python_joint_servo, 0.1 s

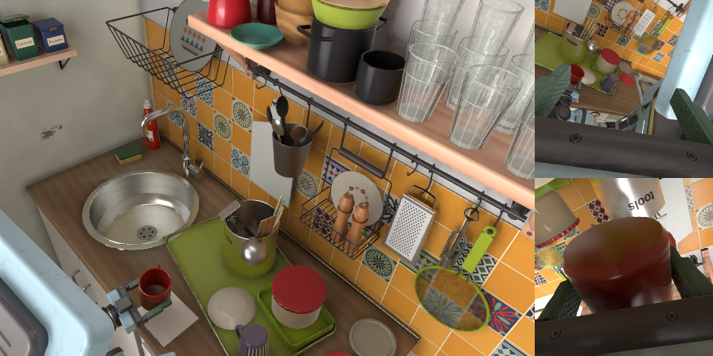R joints 21 -6 -23 104 81 92 -102, 434 -289 135, 31 -95 9, 92 33 21, 83. L joints 96 25 -5 119 -73 89 39, 284 114 578, 13 -96 -24, -92 -20 32, 110. Torso joints 497. Camera -282 -286 1148, 70 -28 -66, -32 -95 7
right.servo_j([0.370, -0.103, -0.399, 1.811, 1.418, 1.601, -1.785])
right.gripper.move(0.083)
left.servo_j([1.679, 0.434, -0.091, 2.078, -1.269, 1.561, 0.688])
left.gripper.move(0.110)
torso.move(0.497)

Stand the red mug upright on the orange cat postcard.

right.servo_j([0.343, -0.089, -0.398, 1.779, 1.417, 1.601, -1.863])
right.gripper.move(0.073)
left.servo_j([1.682, 0.434, -0.090, 2.078, -1.268, 1.561, 0.689])
